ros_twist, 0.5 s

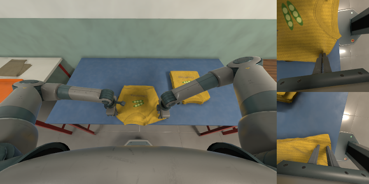R 373 -163 25, 1 0 -100, -100 0 -1, 28. L 390 175 17, 0 0 -100, -100 -1 0, 4. Base. Head 0 56. Camera 126 0 716, 56 0 -83, 0 -100 0

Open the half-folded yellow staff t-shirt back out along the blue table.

right_twist: {linear: {x: -0.019, y: 0.000, z: -0.002}, angular: {x: 0.00, y: -0.11, z: 0.00}}
right_gripper: {position: 0.040}
left_twist: {linear: {x: 0.000, y: 0.000, z: 0.000}, angular: {x: 0.00, y: 0.00, z: 0.00}}
left_gripper: {position: 0.000}
cmd_vel: {linear: {x: 0.000, y: 0.000}, angular: {z: 0.000}}
head: {pan: 0.00, tilt: 0.00}
